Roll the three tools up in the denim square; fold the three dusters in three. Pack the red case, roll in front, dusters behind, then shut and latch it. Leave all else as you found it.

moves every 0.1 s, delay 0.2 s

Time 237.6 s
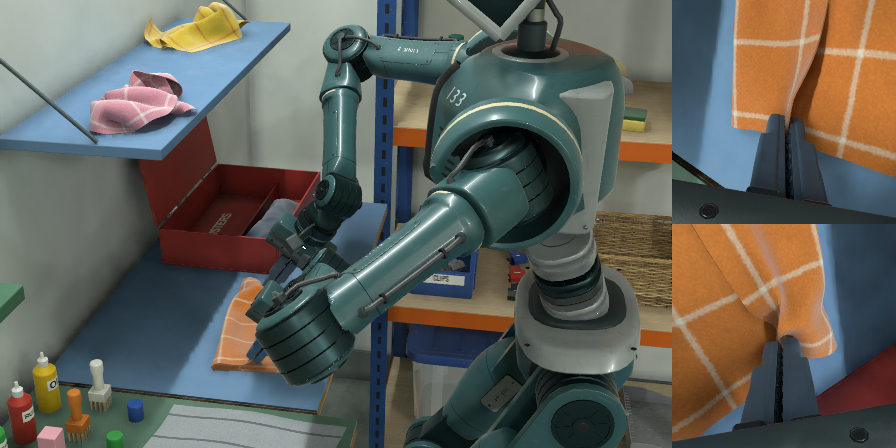C525 R471696608445582511419443515002e507608663 L470696551448580530581558486002e493631463

R505501503500500500518 L501501499500500500518
R504500502
R502499501 L501499499
R502498500e499496499 L502498500
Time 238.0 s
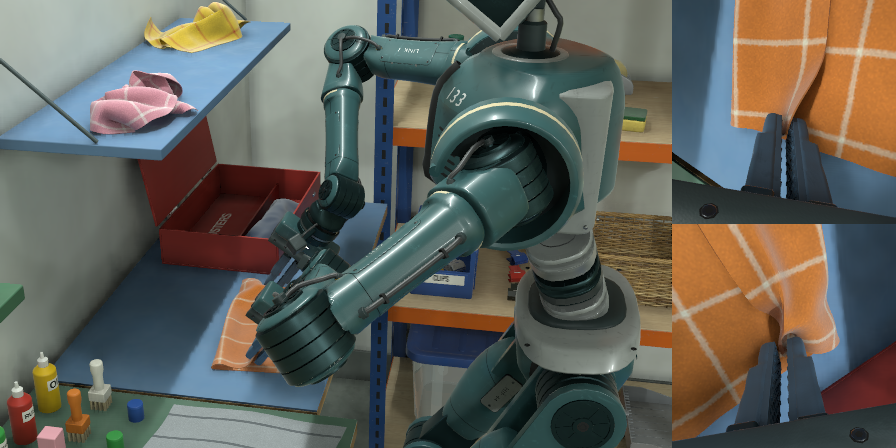C525 R472697609445582511419443515016e508609664 L470696551448580530581557486015e493631462

R503497500 L503497500499500499500
R507492499499500497500 L506491499498500496500e495491502
R510486500498500493500 L509486497496499493500
R514483500498500491500 L513484496495498492500
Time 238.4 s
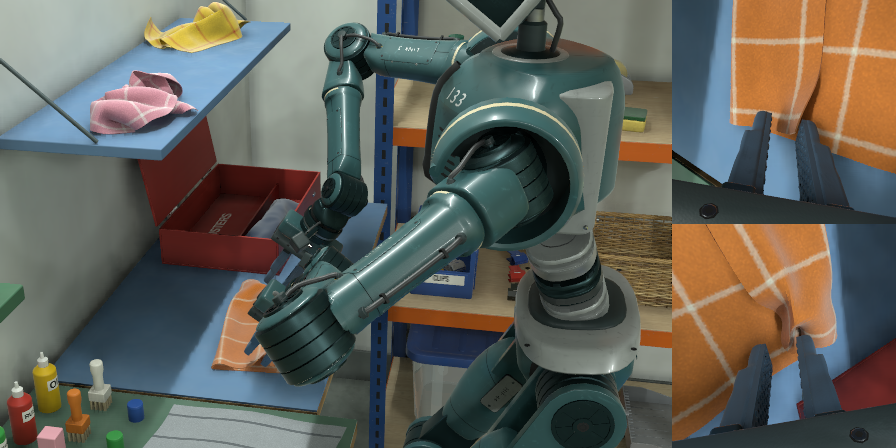C525 R474695609445583511418444515020e508607664 L471695551450581530582556485020e493631462

R516485500499500490500 L515485496495498492500
R517492500499499488500 L515492497494497490500
R517499501499497487500 L516500498493497487500
R517502501498496486500 L517502499493497486500
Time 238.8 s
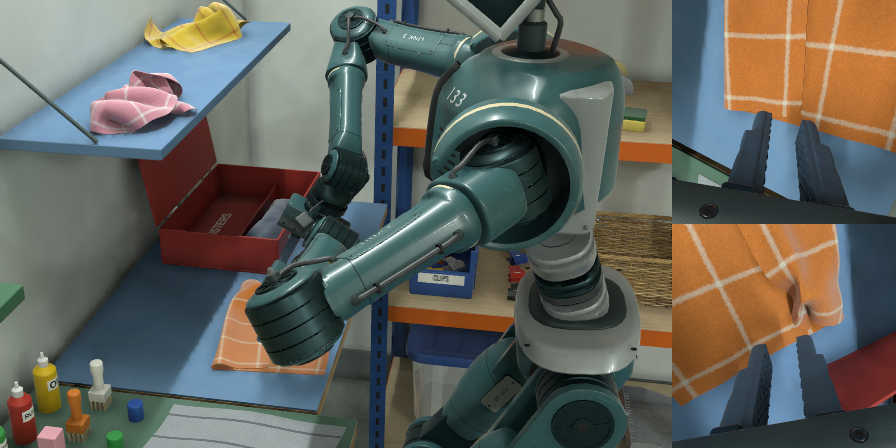C525 R480689609457590509411456516020e510601667 L477688549459589523588544484020e490626463

R518503501498497485500 L518502499493497487500
R518502502499497486500e502491501 L517502500493497487500
R517503502499496486500 L516503500493497487500
R515506501498497488500 L515507500494498489500
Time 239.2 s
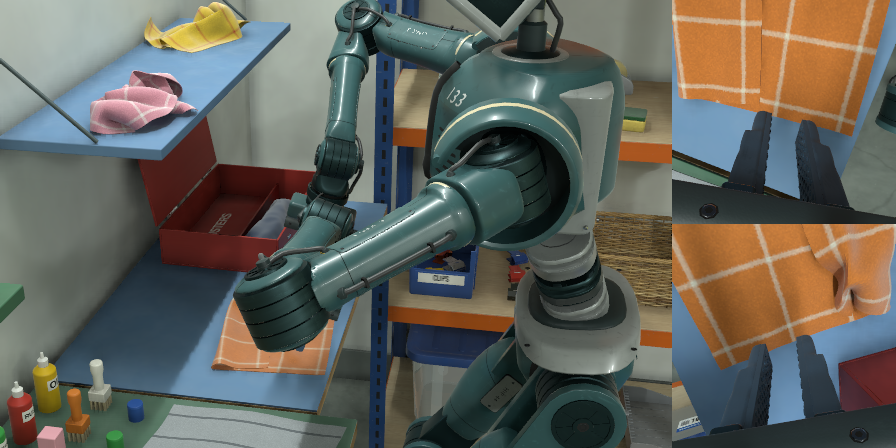C525 R488690609477597505403477512020e512597669 L485689549478597511596524484020e486625468

R514510501498498490500e503512505 L514511500495498490500
R514515501498498491500e504520507 L513515500496498491500
R512518501498498492500e502519504 L511517500496499492500
R507512501499499495500e500511500 L507512500
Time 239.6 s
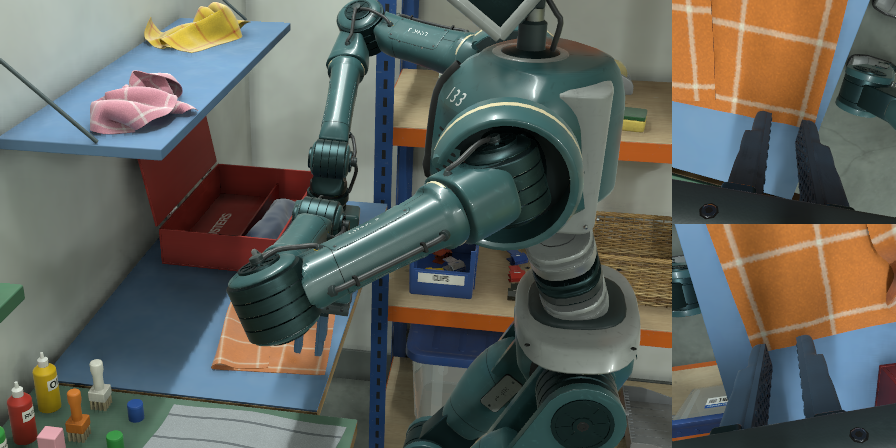C525 R494693610494600502400494508020e513598670 L491692549494600502599506487020e484626474

R502504500500499498500
hold
hold
R482490499500498504490
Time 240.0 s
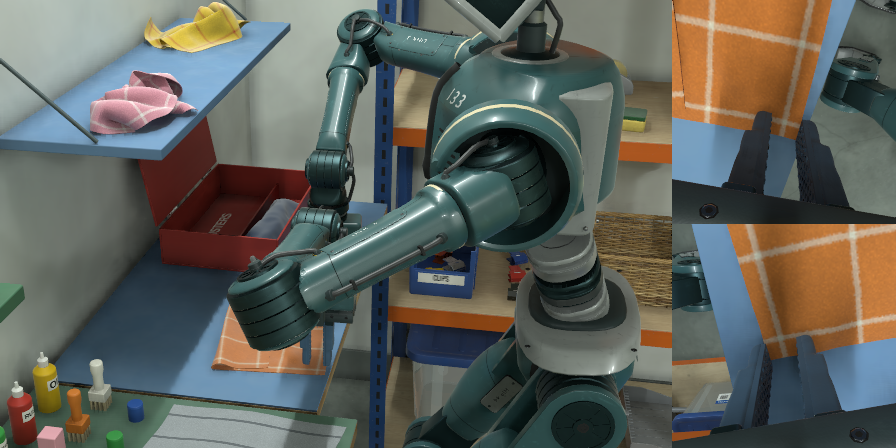C525 R497697610501600501400501506020e513603671 L494696549500600500599500487020e483629476

R465481498500496508480
R462483498500494509500
R464490499501494509500
R464499499500495507500
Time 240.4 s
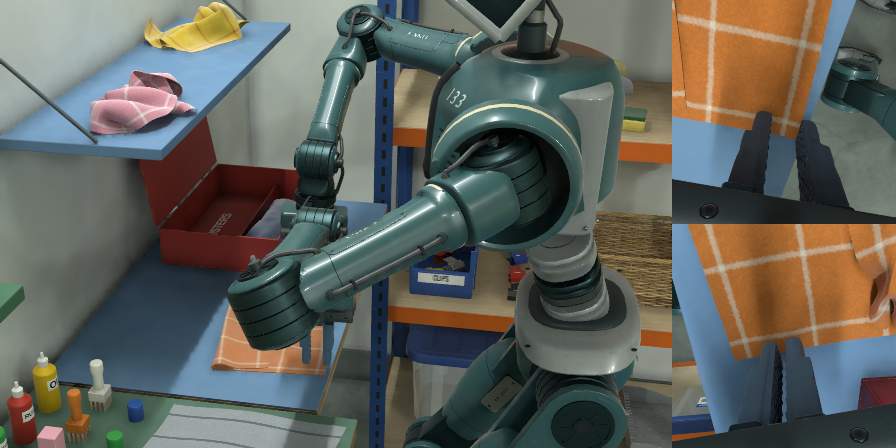C525 R487692609493600500400493502001e513600670 L494696549500600500599500487020e483629476

R467507499500496505500
R473512500500497505500e492505491
R479514500499497505500
R489513500
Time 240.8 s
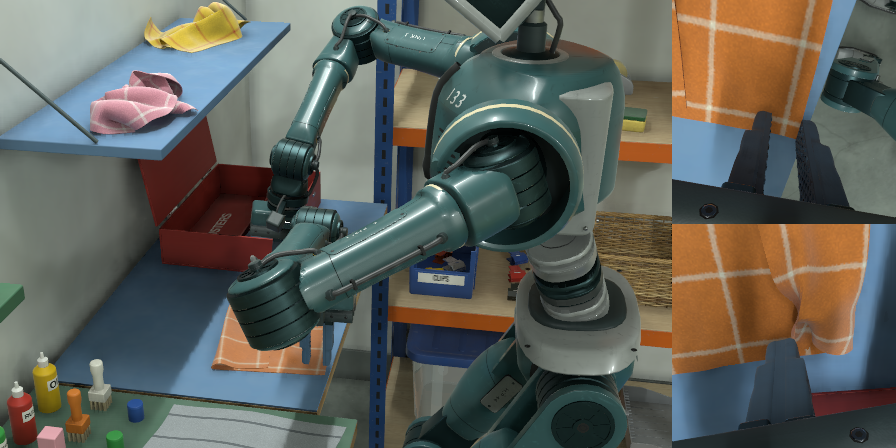C525 R473693609484599500401484494000e511601668 L494696549500600500599500487020e484629476

R496512500
R499510500
R500509500
hold
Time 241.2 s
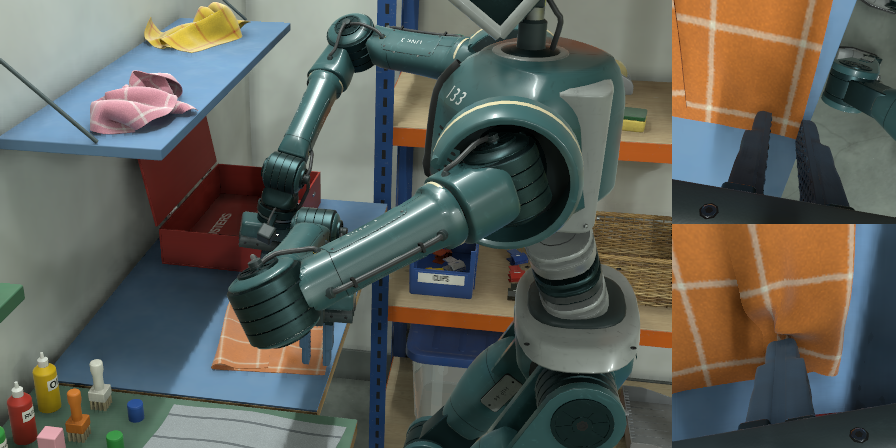C525 R468698609480598499402480492000e509604665 L494696549500600500599500487020e484629476

hold
hold
R503503501500506500500
R505503502500513500500
R506503503500516500500
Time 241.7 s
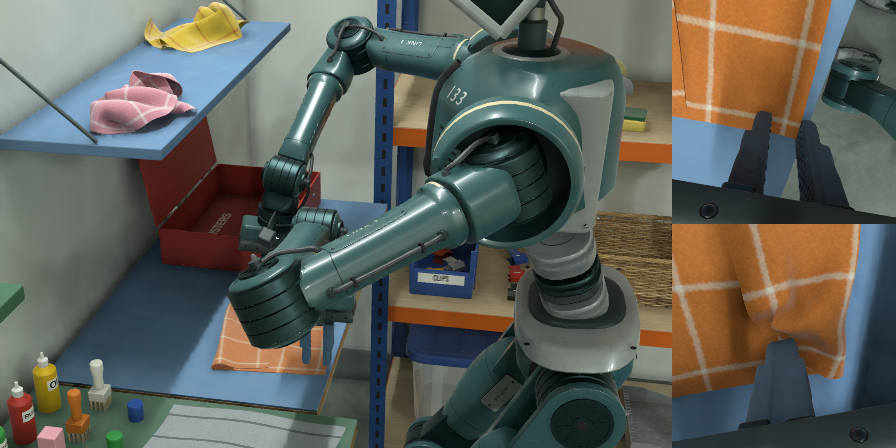C525 R468699609480598499402480493000e508605665 L494696549500600500599500487020e484629476

R507503503500515500500
R507503503500515499500
R507503503500516499500
R507503503501516499500
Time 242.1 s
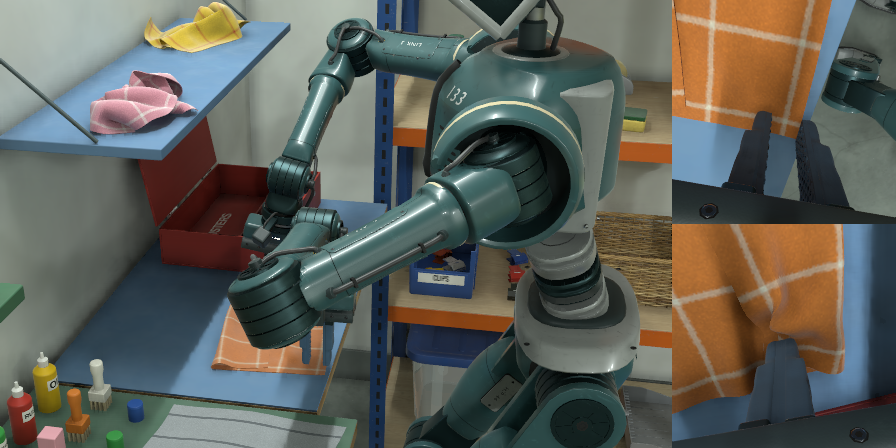C525 R470699610479598503403479512000e509606665 L494696549500600500599500487020e484629476

R507503503501515499500
R507503503500515500500
R507503503500515500500e500503500
R505503502500509499500e499500499
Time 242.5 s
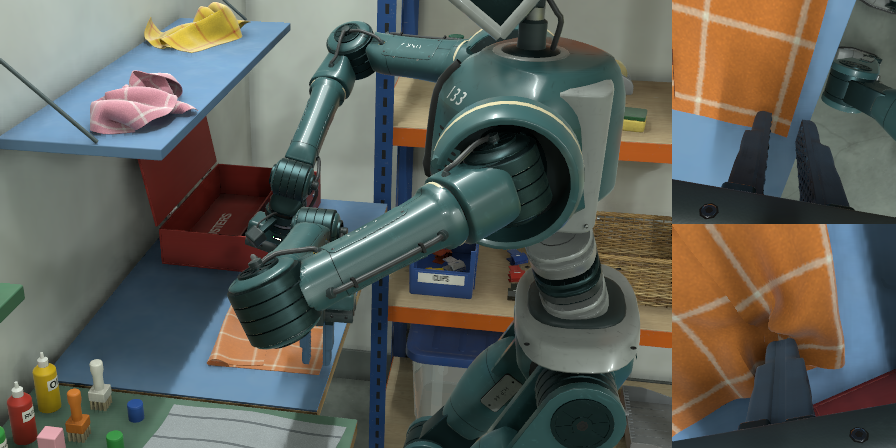C525 R472699611481598508408480534000e509607665 L494696549500600500599500487020e484629476

R503503501500503499500
hold
L500500500
R502502501
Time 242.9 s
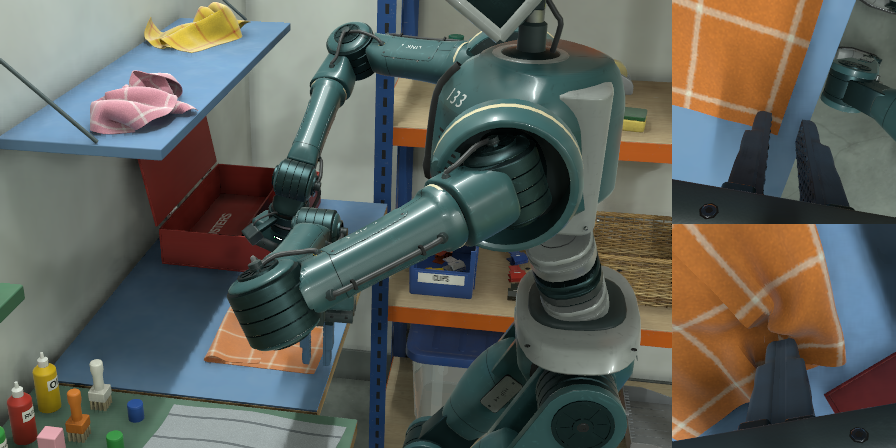C525 R473699611482598510414479546000e509607665 L494696549500600500599500487020e484629476

R504494501
R506486501500499499510
R509485500499495498508
R514490499499491496510
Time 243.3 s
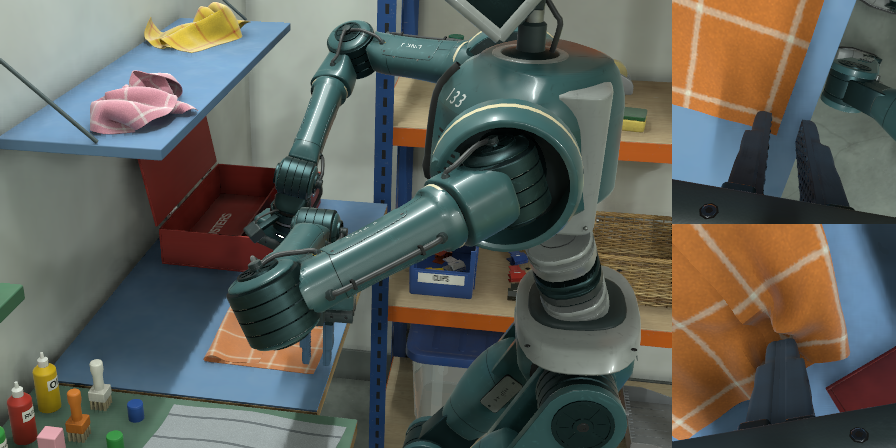C525 R475697611483598510414480546000e509607666 L494696549500600500599500487020e484629476

R517494499498489495500
R521497499498488494508
R522498499498488495500
R522499498498488495500
